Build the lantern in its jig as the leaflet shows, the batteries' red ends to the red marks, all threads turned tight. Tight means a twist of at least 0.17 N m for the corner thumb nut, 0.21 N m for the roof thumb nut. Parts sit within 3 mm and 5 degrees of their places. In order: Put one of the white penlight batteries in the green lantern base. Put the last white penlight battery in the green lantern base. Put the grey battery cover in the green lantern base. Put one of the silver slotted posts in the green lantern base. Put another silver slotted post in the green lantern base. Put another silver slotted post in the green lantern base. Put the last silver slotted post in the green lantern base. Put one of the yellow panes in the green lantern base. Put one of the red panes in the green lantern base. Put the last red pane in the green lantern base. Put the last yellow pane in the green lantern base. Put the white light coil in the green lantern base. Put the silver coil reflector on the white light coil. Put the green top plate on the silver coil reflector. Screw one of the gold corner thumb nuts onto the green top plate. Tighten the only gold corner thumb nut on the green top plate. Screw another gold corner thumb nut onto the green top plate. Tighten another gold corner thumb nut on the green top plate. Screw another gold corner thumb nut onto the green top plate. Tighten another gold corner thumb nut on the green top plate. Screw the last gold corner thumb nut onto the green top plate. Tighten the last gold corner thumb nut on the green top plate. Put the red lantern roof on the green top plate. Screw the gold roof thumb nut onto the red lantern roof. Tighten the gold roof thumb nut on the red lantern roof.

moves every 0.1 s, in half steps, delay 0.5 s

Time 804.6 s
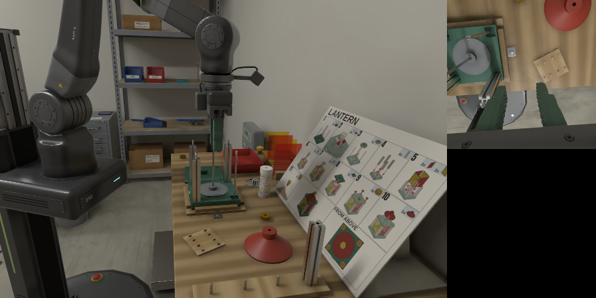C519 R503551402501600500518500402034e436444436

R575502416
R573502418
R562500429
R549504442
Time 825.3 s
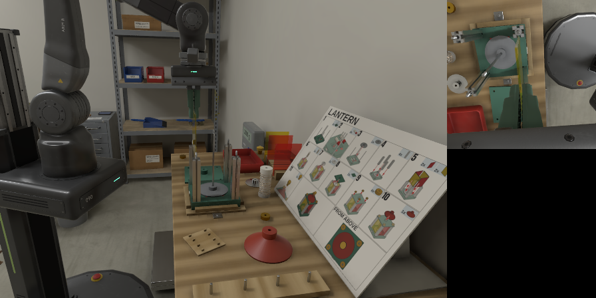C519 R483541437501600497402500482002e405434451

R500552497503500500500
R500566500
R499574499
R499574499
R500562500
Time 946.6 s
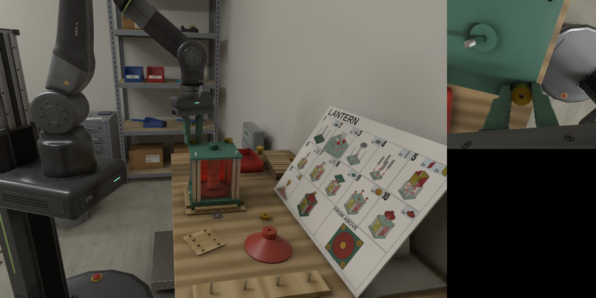C519 R482562446500600500405500468024e417437454

R500498503500610500500
R500500500501602499510
R499500499501564499509
R497500500
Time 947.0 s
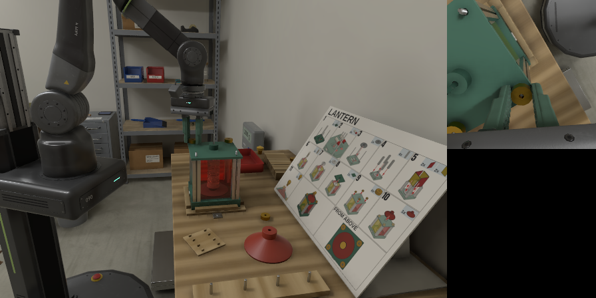C519 R482562446500600500408500540024e417436454

R497500500500504500500
hold
hold
hold
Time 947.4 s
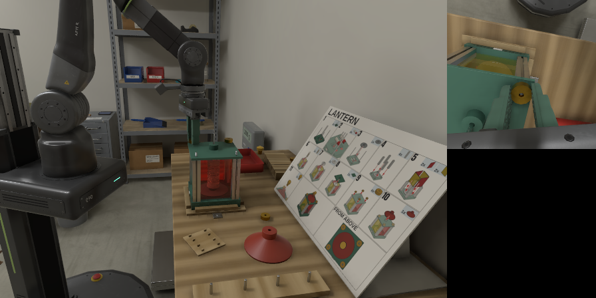C519 R482562446501600500461500592022e417437454

hold
R500498500500452500500
R500498500500406500500
R499500499500392500500
R497500500500392500500
R497498500500390500500
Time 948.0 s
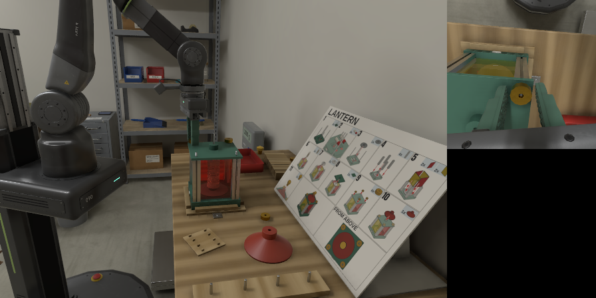C519 R482562446501600500466500594032e417437454

R500498500500390500500
R500500500500392500500
R499500499500392500500
R497500500500390500500
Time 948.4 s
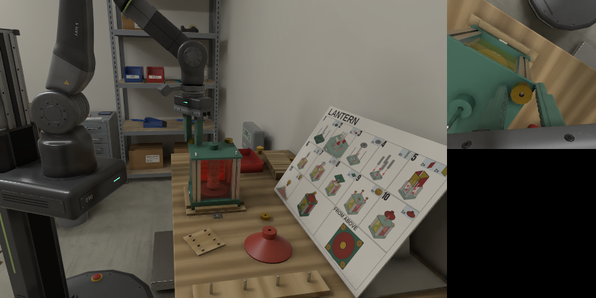C519 R482562446500600500421500562032e418437454

R497500500500390500500
R500498500500392500500
R500498500499392499500
R499500499499390499500
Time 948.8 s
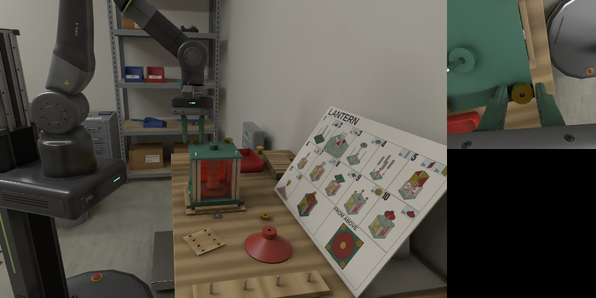C519 R482562446500600500401500483032e418437454

R497500500500390500500
R499500499500392500500
R500498500500392500500
R500498500500392500500
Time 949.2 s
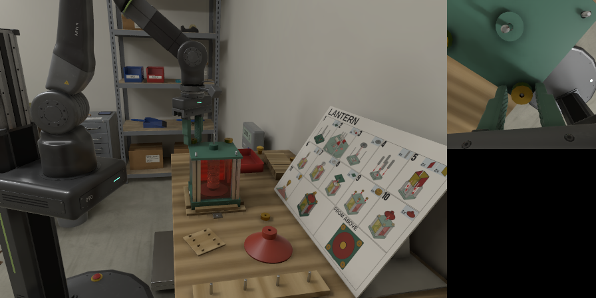C519 R482562446500600500446500416032e418437454

R499500499500390500500
R499500499500390500500
R497500500499392499500
R499498501499392499500
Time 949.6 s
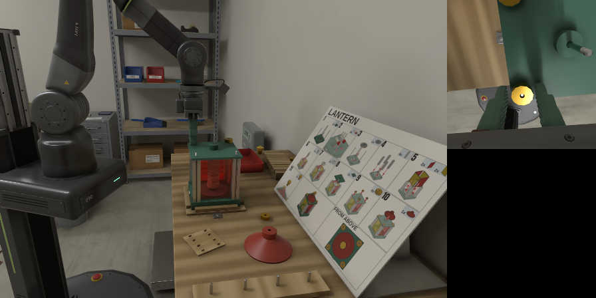C519 R482562446500600500526500403032e417437454

R500498500500390500500
R499500499500390500500
R499500499500392500468
R500498500500392500500
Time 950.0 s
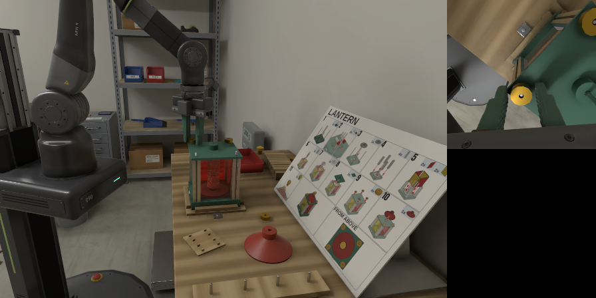C519 R482562446500600500589500454032e418437454

R500498500500398500500
R497500500501434499500
R500500500501480499500
R500500500500538500500
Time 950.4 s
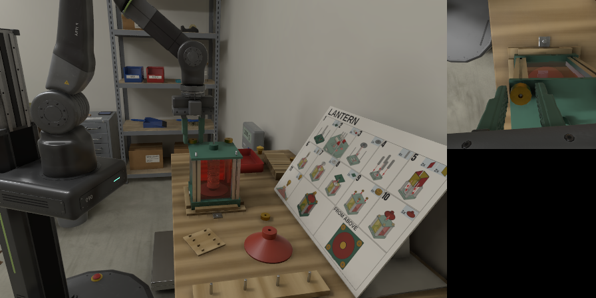C519 R482562446500600500594500535032e418437454

R500500500500586500500
R500500500500606500500
R500500500500610500500
R500500500500610500500
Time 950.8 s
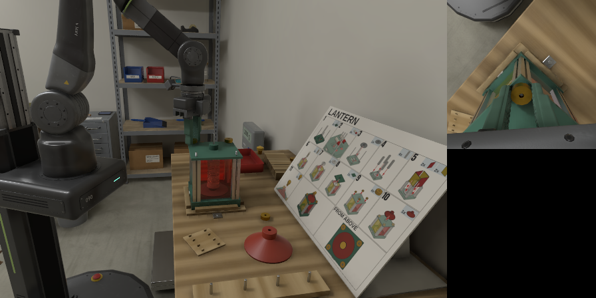C519 R482562446500600500550500586024e418437454

R500500500500610500500
R500500500500610500500
R500500500500610500500
R500500500500610500500
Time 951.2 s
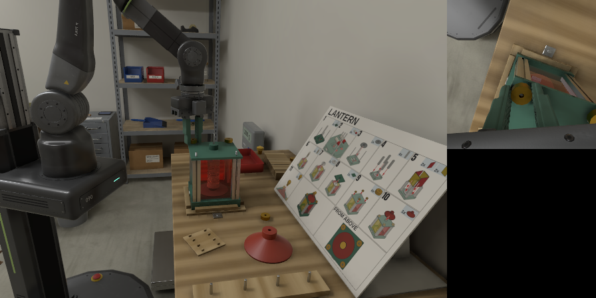C519 R482562446500600500586500550024e418437454

R499500501500610500500
R499500501500610500500
R499500501501610501500
R500500500501608499500
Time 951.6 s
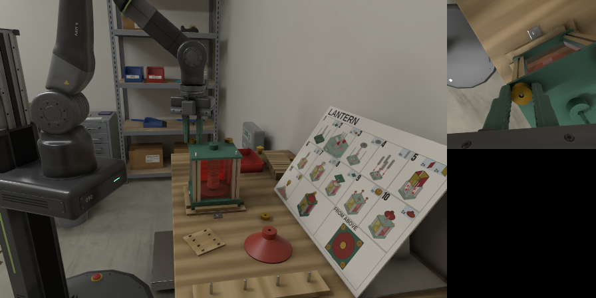C519 R482562446500600500592500460024e417437454

R500500500501608499500
R499500501501610501500
R499500501501610501500
R499500501501610499500
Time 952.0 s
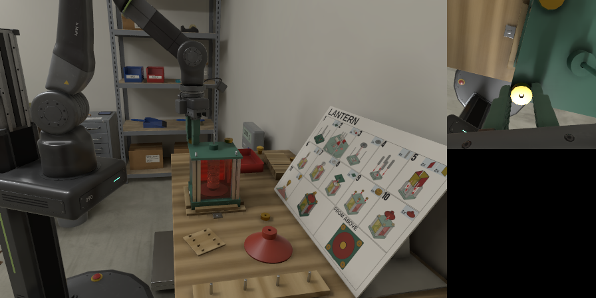C519 R482562446500600500541500409024e417437454

R499500501501610499500
R499500501500610500500
R499500501500610500500
R499500501501610499500
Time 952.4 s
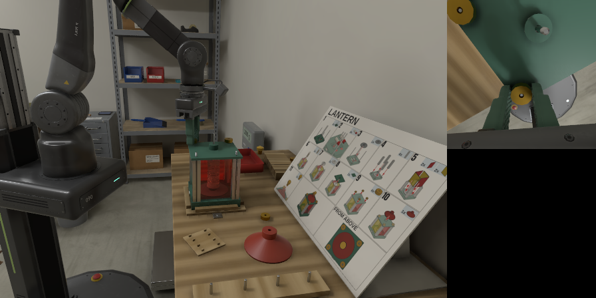C519 R482562446500600500451500413024e418437454

R499500501501610499500
R499500501501610499500
R499500501500610500500
R500500500500610500500
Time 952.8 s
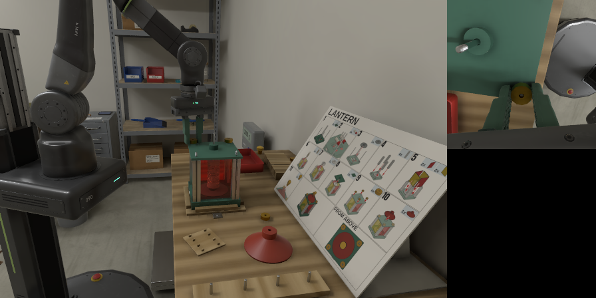C519 R482562446500600500405500468024e418437454

R500500500501602499510
R500500500501564499508
hold
R499500501500504500500
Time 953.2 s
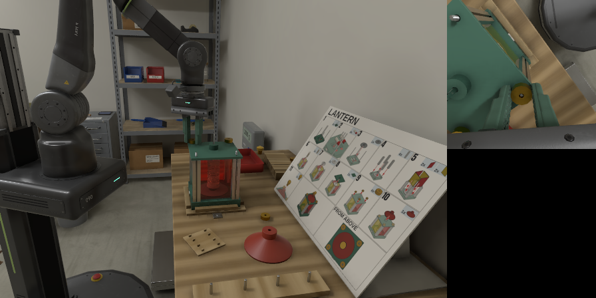C519 R482562446500600500413500549024e417437454

hold
hold
hold
hold
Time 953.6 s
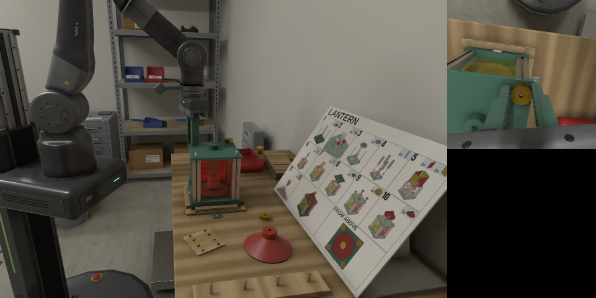C519 R482562446501600500464500593024e417437454

hold
R500498500500454500500
R500498500500406500500
R499500499500392500500
R499500499500392500500
R499500499500390500500
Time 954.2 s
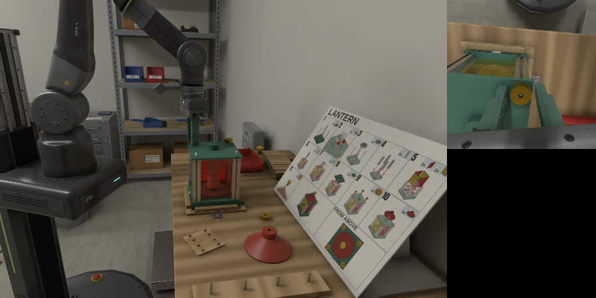C519 R482562446500600500465500594032e417437454

R500500500500390500500
R499500501500392500500
R497498500500392500500
R499498499500390500500
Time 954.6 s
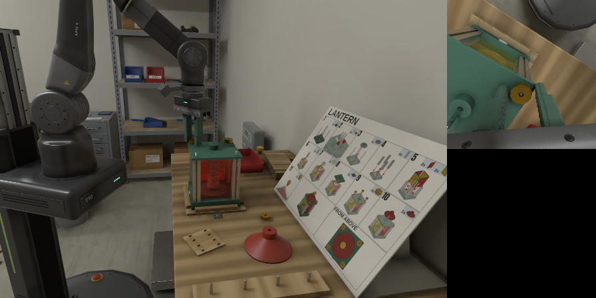C519 R482562446500600500415500553032e418437454

R499500499500390500500
R500500500500392500500
R499500501500392500500
R497500500499390499500
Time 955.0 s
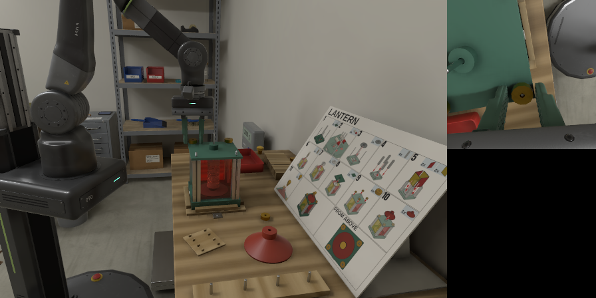C519 R482562446500600500401500483032e418437454

R499498499499390499500
R499498499500392500500
R500500500500392500500
R500500500500390500500
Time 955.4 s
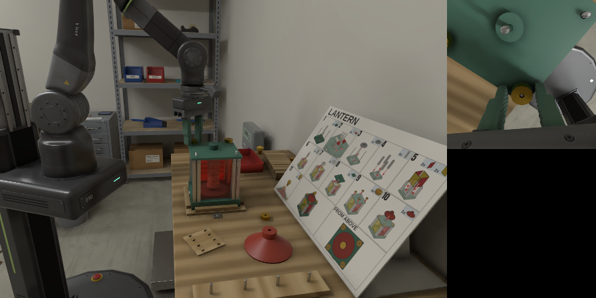C519 R482562446500600500446500416032e418437454

R499498499500390500500
R499498499500392500500
R497500500499392499500
R499500501499390499500
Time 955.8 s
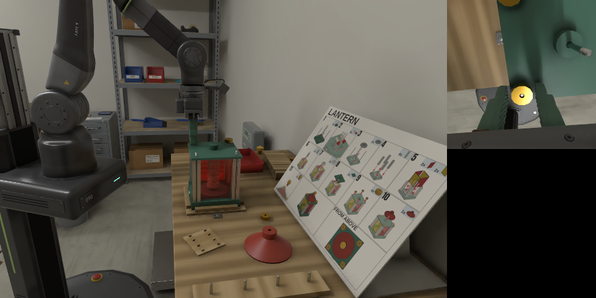C519 R482562446500600500526500403032e418437454

R500498500500390500500
R499498499500392500500
R499500499500392500468
R497500500500392500500
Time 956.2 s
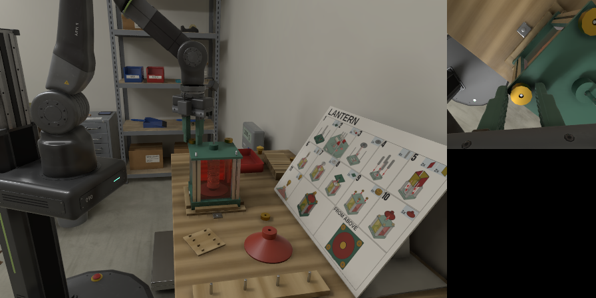C519 R482562446500600500593500463032e418437454

R500500500500398500500
R500500500500434500500
R500500500501480499500
R500500500501538499500
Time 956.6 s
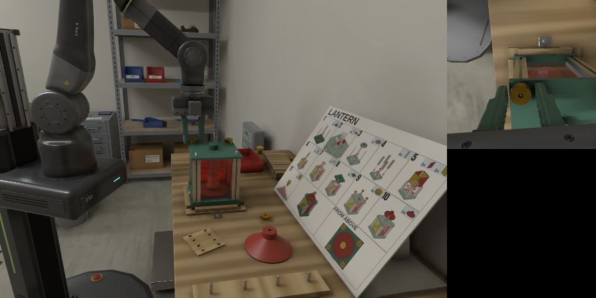C519 R482562446500600500594500534032e418437454

R500500500500584500500
R500500500500604500500
R500500500500608500500
R500500500500608500500
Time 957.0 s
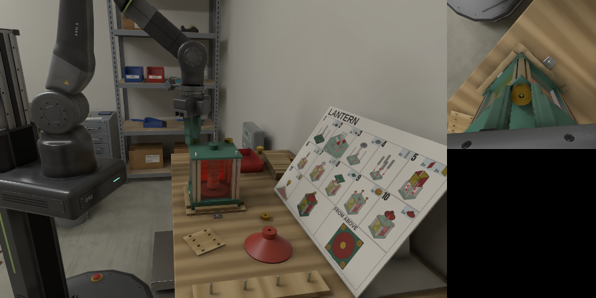C519 R482562446500600500550500586022e418437454

R500500500500608500500
R500500500500608500500
R500500500500608500500
R500500500500608500500
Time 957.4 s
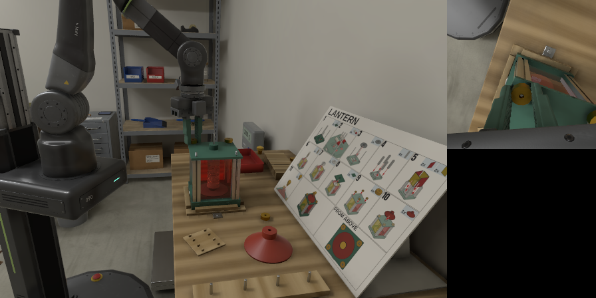C519 R482562446500600500586500551022e418437454

R500500500501606501500
R500500500501606501500
R499500501500608500500
R499500501500608500500
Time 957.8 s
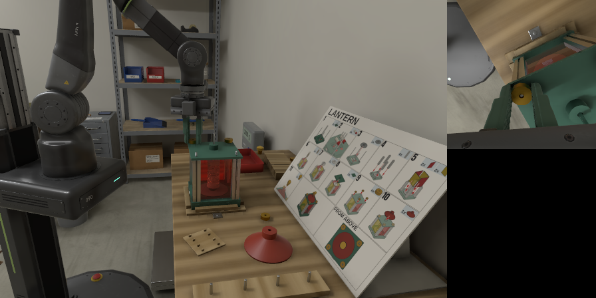C519 R482562446500600500593500462022e418437454

R499500501501608499500
R499500501501608499500
R499500501501608501500
R499500501501608501500
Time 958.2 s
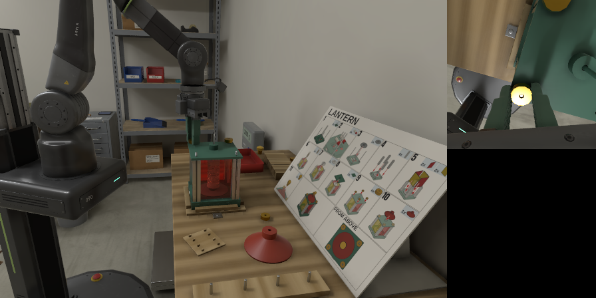C519 R482562446500600500545500411022e418437454

R499500501501608499500
R499500501501608499500
R499500501501608499500
R499500501501608499500
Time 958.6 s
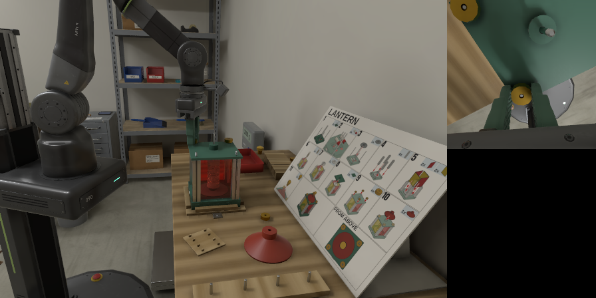C519 R482562446501600500465500406022e418437454

R499498501501600499500
R499498501501562499500
R499498501501522499500
hold
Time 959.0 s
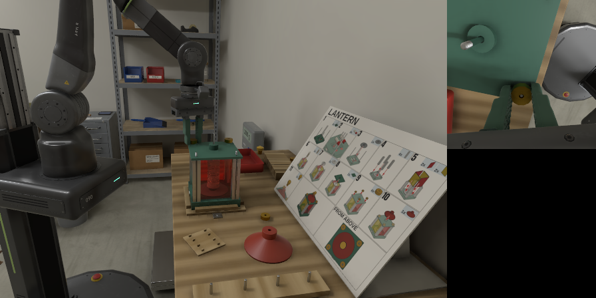C519 R482562446500600500404500471022e418437454

hold
R499498501500542500500
R499498501500578500500
R499498501501558499500
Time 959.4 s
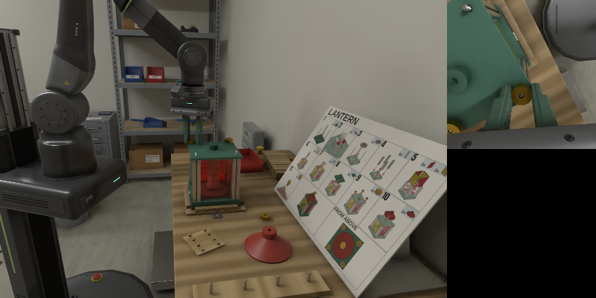C519 R482562446500600500404500527022e418437454

R499498501501522499500
hold
hold
R499498501500544500500
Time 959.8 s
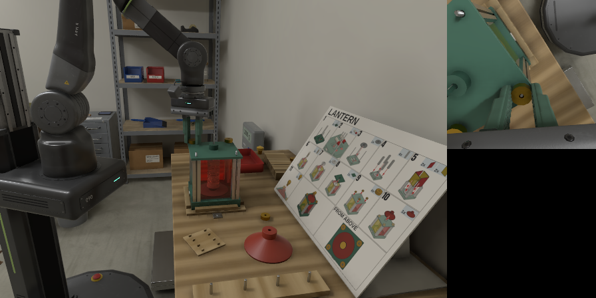C519 R482562446500600500413500549022e418437454

R499498501501580501500
R500498500501558501500
R500498500500522500500
hold
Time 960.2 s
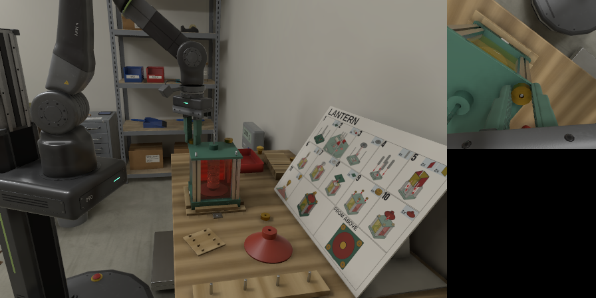C519 R482562446501600500422500563022e417437454

hold
R499498501500502500511
R499498501500504500500
hold
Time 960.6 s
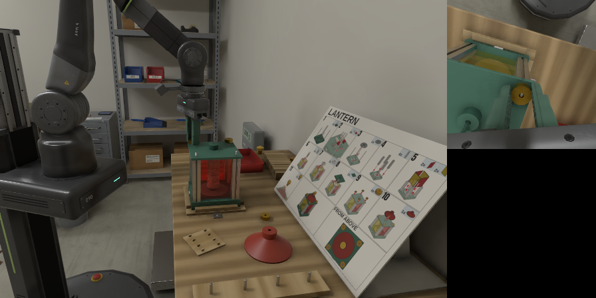C519 R482562446500600500450500586023e418437454

hold
R499500499
R499500499
hold
hold
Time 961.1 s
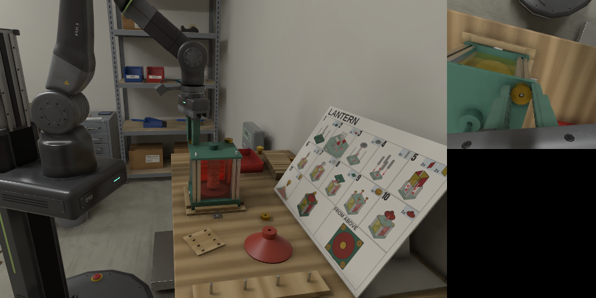C519 R482562446500600500452500588023e418437454

R501476501500496500500
R507456507500492500504
R520458517497480500500
R538474530496464501500
R561496546494446503500
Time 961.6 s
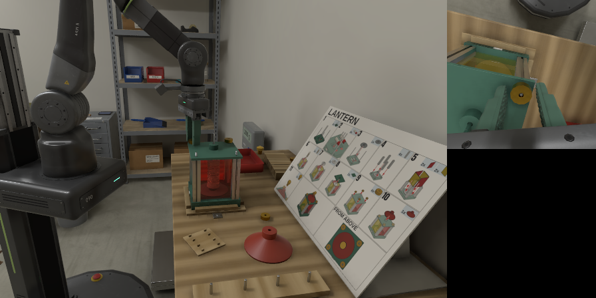C519 R482562446500600500453500588034e418437454

R579514559494432503500
R588522568493422501500
R589524569493420501500
R589524569493420501500
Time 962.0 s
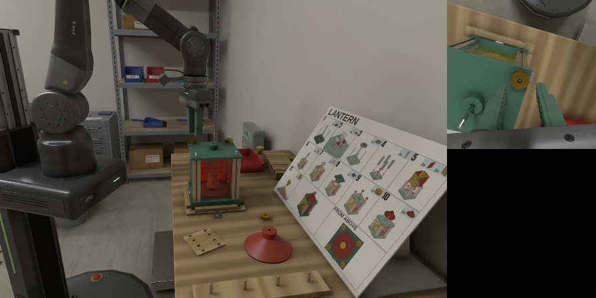C519 R485554449500600499443501582034e416436455

R591524567493420501500
R589522569493420501500
R591522567494418500500
R592522569494418497500
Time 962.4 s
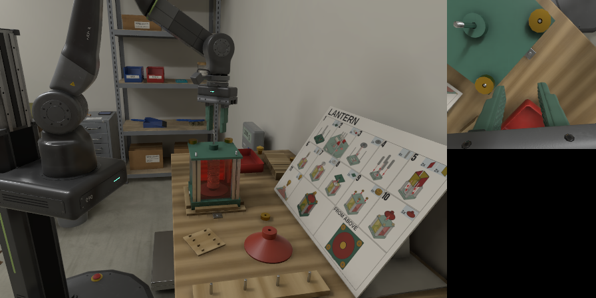C519 R500557460500600494412502548038e428440461

R594522570494420494500
R592522572496420493500
R592522572497418492500
R594522570497418492500
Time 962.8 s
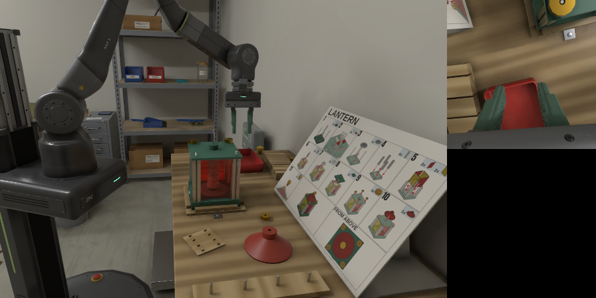C519 R523563478503599488402501481038e448453474

R594522570497420492500
R591520570497422492500
R585520568497424492500
R570524555499436493500
